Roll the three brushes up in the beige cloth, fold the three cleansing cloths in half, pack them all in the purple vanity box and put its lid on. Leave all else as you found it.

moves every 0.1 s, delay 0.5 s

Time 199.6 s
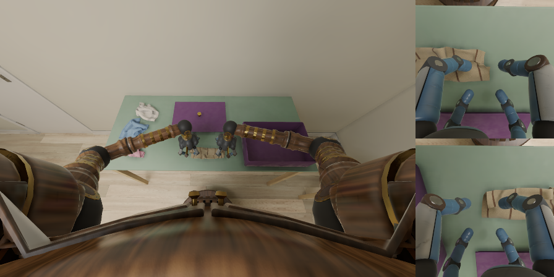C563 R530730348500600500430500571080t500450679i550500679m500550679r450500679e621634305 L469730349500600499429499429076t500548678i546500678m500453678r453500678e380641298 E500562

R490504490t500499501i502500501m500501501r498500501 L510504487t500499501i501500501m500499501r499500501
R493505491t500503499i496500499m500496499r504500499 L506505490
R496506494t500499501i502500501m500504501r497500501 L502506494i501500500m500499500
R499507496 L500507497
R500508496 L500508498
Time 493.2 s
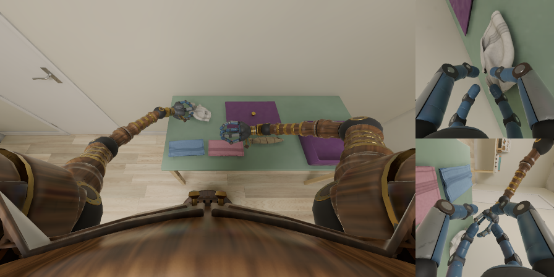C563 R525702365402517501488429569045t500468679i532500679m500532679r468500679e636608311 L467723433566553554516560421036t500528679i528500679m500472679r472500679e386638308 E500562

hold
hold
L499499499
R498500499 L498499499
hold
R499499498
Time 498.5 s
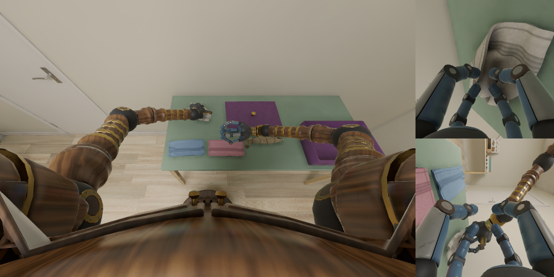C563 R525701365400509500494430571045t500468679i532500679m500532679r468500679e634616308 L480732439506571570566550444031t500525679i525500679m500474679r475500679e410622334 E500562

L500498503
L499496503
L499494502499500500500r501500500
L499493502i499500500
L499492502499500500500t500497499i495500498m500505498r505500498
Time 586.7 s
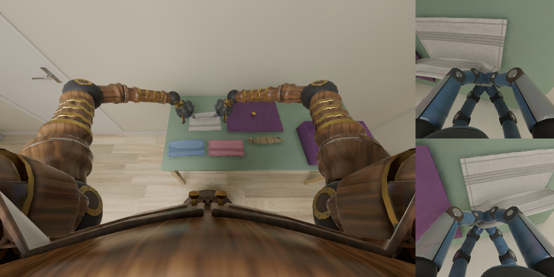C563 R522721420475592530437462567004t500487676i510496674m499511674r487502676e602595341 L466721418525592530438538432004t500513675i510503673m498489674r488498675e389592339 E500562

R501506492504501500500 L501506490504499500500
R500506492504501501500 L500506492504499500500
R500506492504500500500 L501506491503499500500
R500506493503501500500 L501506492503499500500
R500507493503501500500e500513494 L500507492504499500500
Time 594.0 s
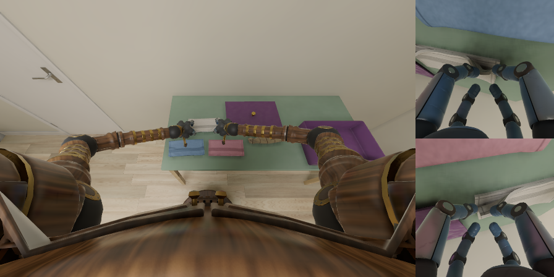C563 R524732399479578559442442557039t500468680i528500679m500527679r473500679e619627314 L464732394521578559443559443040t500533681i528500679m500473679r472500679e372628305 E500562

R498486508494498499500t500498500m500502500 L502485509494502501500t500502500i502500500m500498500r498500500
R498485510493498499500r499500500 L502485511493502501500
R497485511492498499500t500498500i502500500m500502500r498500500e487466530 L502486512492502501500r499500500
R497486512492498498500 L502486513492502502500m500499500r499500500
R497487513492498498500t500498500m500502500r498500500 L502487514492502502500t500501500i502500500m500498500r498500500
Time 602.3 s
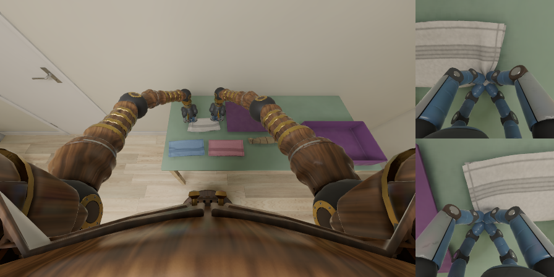C563 R518742423495600500429496570005t500485674i510499671m499509671r488500672e558615342 L466742420506600500430504429010t500517675i512500673m500487672r487500673e424611343 E500562

Lm500516490
Li483500489r517499489
Ri485501491
Rm500485490
Rt500511493r517499489 Lm500517490
Lt500486492
hold
Lr518500489
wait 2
R500497497 Li483500489m500517489
R500496497
R501495497
R501494497
R501494498
R501494498t500510494i487502492m500486492r516499491
R500494497t500508496i490502494m500489494r513499493 L501500498
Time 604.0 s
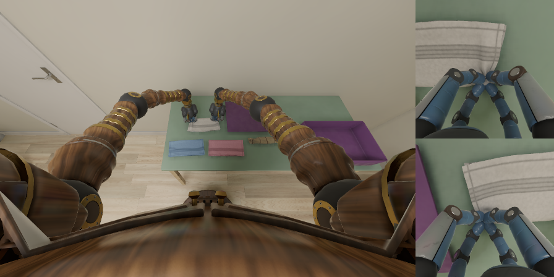C563 R517742423495600500429496570004t500486675i509498672m500509672r488501673e558615342 L466742420506600500430504429010t500517676i511500673m500488673r487501674e424611343 E500562

R500495497t500507496i491502495m500490495r512499494
R500496498t500504498i496502498m500495497r507499496
Rt500496501i506502503m500506502r496499501
R500497498t500490503i515502505m500515505r488499504
Rt500489503i515502505m500515505r486499504
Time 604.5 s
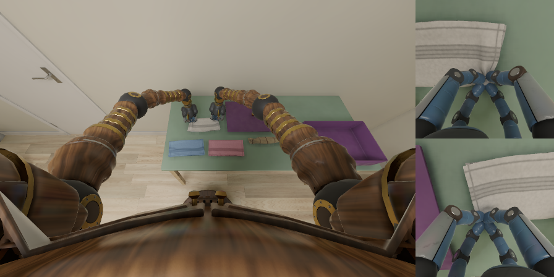C563 R517740423495600500429496570004t500486675i509498672m500509672r488501673e560613343 L466742420506600500430504429010t500517676i511500673m500488673r487501674e424611343 E500562

R501497498r489500504
Ri506500502m500506502
Rt500497500i505500501m500504501r496500501
hold
R500497498m500502500
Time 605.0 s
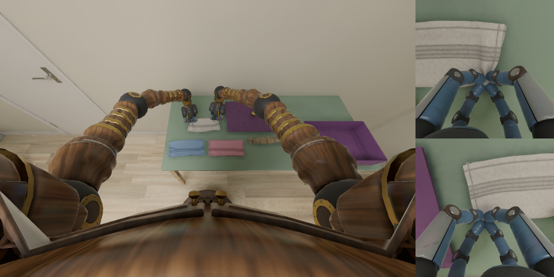C563 R517739423495600500429496570014t500481677i515500675m500515675r484500675e561612343 L467742420506600500430504429010t500517676i511500673m500488673r487501674e424611343 E500562

Rt500498500i502500500m500503500r498500500
Rt500497500i503500500m500504500r497500500
Rm500503500
hold
Rt500498500i503500500m500503500r497500500
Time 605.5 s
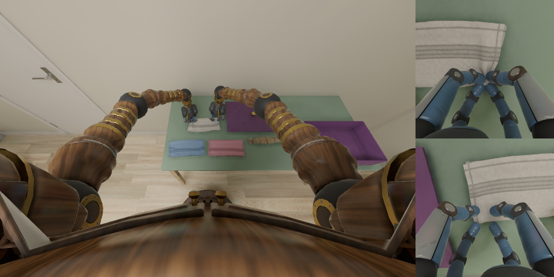C563 R517738423495600500429496570036t500472679i528500679m500527679r472500679e562612343 L467742420506600500430504429010t500517676i511500673m500488673r487501674e424611343 E500562

R500498497t500497500i503500500m500503500r497500500
hold
hold
Rt500498500i503500500m500503500r497500500
R500498498t500497500i503500500m500503500r497500500
hold
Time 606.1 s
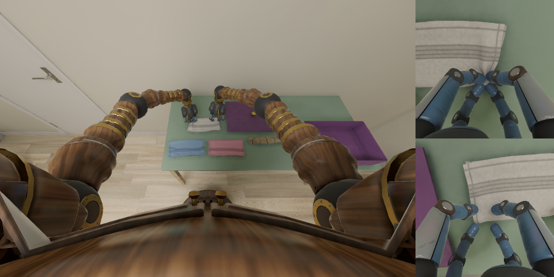C563 R517738423495600500429496570044t500468679i531500679m500531679r469500679e562612344 L467742420506600500430504429010t500517676i511500673m500488673r487501674e424611343 E500562

hold
Rt500498500i503500500m500503500r497500500
Rt500497500i503500500m500503500r497500500
Rm500503500
hold
hold
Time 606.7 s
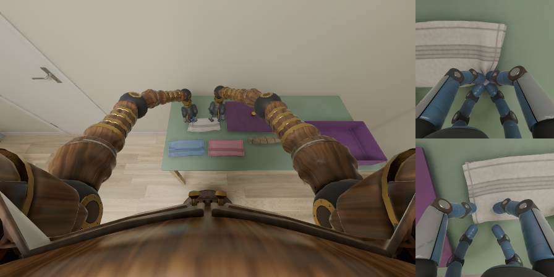C563 R517738423495600500429496570055t500463679i537500679m500537679r463500679e562612344 L467742420506600500430504429010t500517676i511500673m500488673r487501674e424611343 E500562

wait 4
R500497498
R501497497e492499501
R501497497
hold
hold
hold
R500500498
R499501498
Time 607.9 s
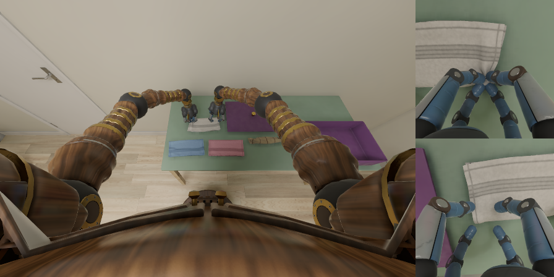C563 R517738423495600500429496570060t500460679i539500679m500540679r461500679e562611344 L467742420506600500430504429010t500517676i511500673m500488673r487501674e424611343 E500562

R499503498500500499500
R499504498
R497505497
R497505498
R498504498
R499502497500500499500
Ri501500500
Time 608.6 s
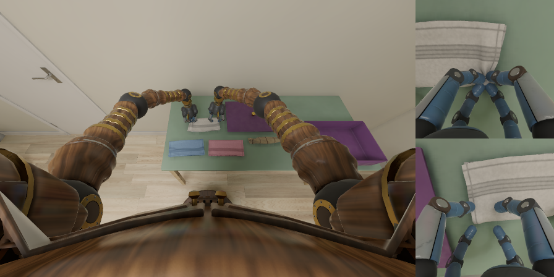C563 R517739423495600500429497570060t500460679i539500679m500540679r461500679e560612344 L466742420505600500430504429010t500517676i511500673m500488673r487501674e424611343 E500562

Rr499500500
hold
Ri499500500m500498499r502500499
R500500498t500505498i491500497m500490496r510500496
Rt500511496i483500493m500482493r519500493
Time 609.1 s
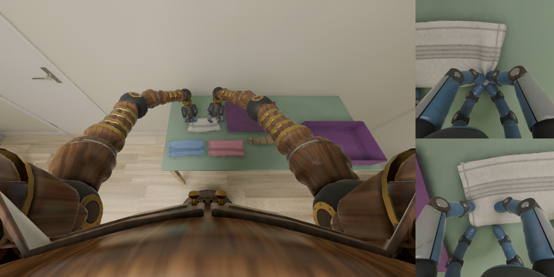C563 R515741424496600499429498571060t500461678i539500679m500540679r461500679e553615342 L467742420506600500430504429010t500517676i511500673m500488673r487501674e424611344 E500562

R500500497t500515494i478500490m500478490r522500490
Rt500511496i484500493m500485493r516500493
Rt500504499i495500499m500495499r505500499
Rt500498502i503500503m500504504r496500504
Rt500496503i506500504m500507505r493500505
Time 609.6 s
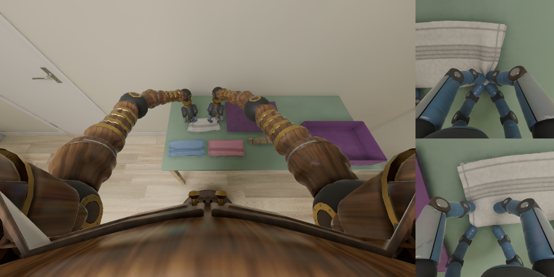C563 R515742424497600499429498570052t500463677i535500677m500534677r466500677e552615342 L467742420506600500430504429010t500517676i511500673m500488673r487501674e424611344 E500562

Rt500496503i506500504m500507504r493500504
Rt500495503i508500504m500508504r492500504
Rt500493503i508500504m500507504r493500504
Rt500497502i502500501m500500501r500500501
Rt500502500i495500499m500494498r507500498
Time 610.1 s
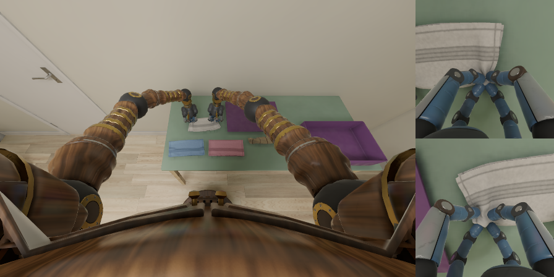C563 R515742424497600499429498570027t500474674i521500673m500521673r480500673e552615342 L467742420506600500430504429010t500517676i511500673m500488673r487501674e424611343 E500562

Ri493500498m500492497r508500497
Rt500508497i487500495m500487494r513500494
Rt500510496i486500493m500485493r514500493
R500499497t500513494i482500490m500482490r518500490
Rt500510495r515500492
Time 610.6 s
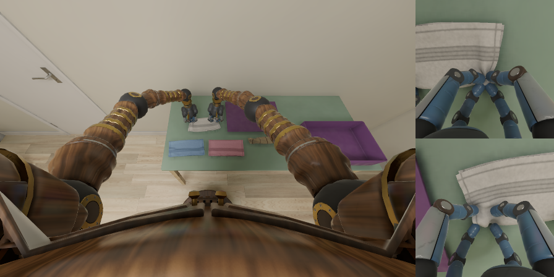C563 R515742424497600499429498570039t500470677i528500677m500528677r472500677e552615342 L467742420506600500430504429010t500517676i511500673m500488673r487501674e424611343 E500562

Rt500509495i486500492m500486492r515500491
R501498496501500500500t500509495m500485492
Rr515500491
R501499497i486501492
hold
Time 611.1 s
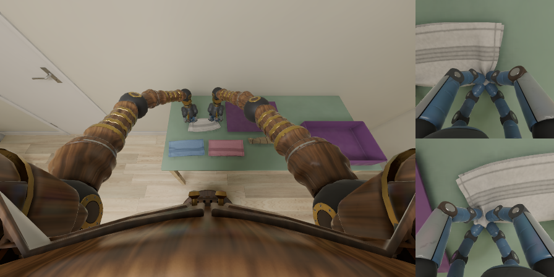C563 R515742424497600499429498570017t500479674i516500672m500516672r485500672e552615342 L467742420506600500430504429010t500517676i511500673m500488673r487501674e424611343 E500562

Rt500510495r516501491
R500499497
Ri485501492
Rm500485491
R500500496
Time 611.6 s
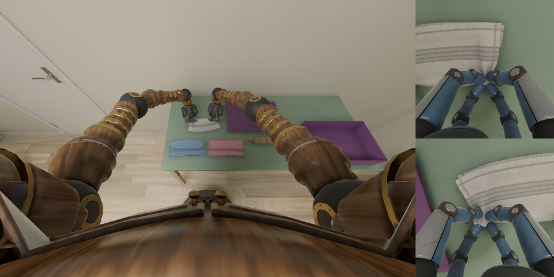C563 R515742424497600500429498570016t500480674i515499672m500515672r485499673e552615342 L467742420506600500430504429010t500517676i511500673m500488673r487501674e424611343 E500562

Rt500510495r517501490
Ri485501491
Rm500484491
Rt500510495i484501491
hold
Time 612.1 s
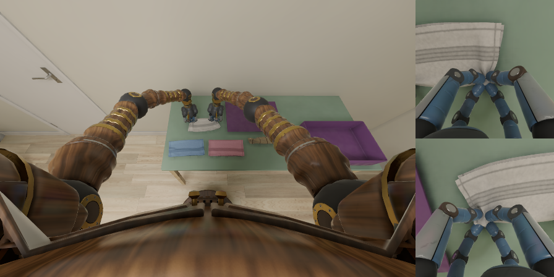C563 R515742424497600500429498570015t500480674i515499673m500515673r485499673e551616342 L467742420506600500430504429010t500517676i511500673m500488673r487501674e424611344 E500562

Rt500511494
R500501496m500483490r518501489
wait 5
R500499496 L500498498
R500497496500500501500 L500497498
R500494496i483501490 L500495498
R500490495 L500493498
R501487496500500501500 L500490497i483501489
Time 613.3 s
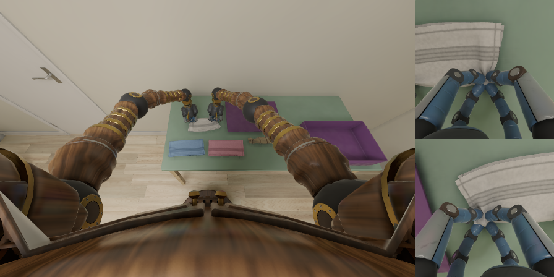C563 R515742424497600500429498570015t500480675i515499673m500515673r485499674e551616342 L467742421506600500430504429010t500517676i511500673m500488673r487501674e424611344 E500562

R501486496500500502500 L501489497
R501486495 L500489497
R501487495 L500490496
R501487495500500501500t500511494 L500488496500500499500
R501486495 L500486496e496493503
